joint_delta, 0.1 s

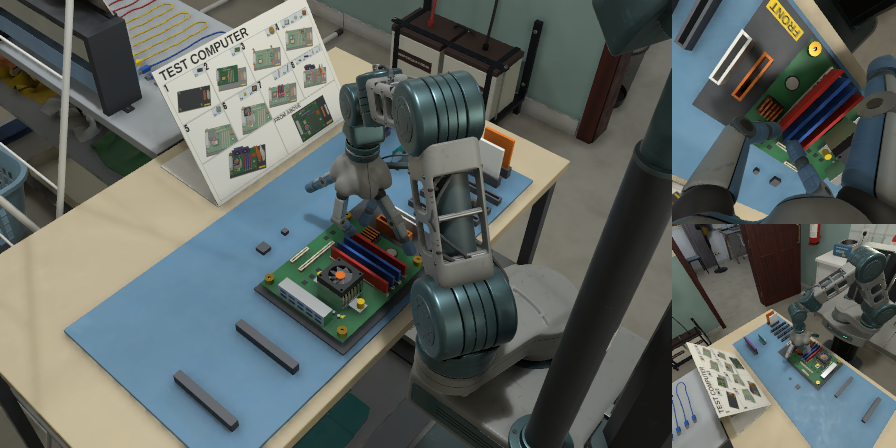R joints -76 108 26 104 -5 54 -115, 427 -16 96, -4 8 -100, 4 100 8, 16, tips 0 -17 158, 124 0 138, 0 17 157, -124 0 138. Torso joints 579. Base. Camera -167 724 1070, 46 -52 -72, -75 -66 1

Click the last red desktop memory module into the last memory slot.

R514505467528487505656500t500500499i500500500m500501500r501500500 B500500500
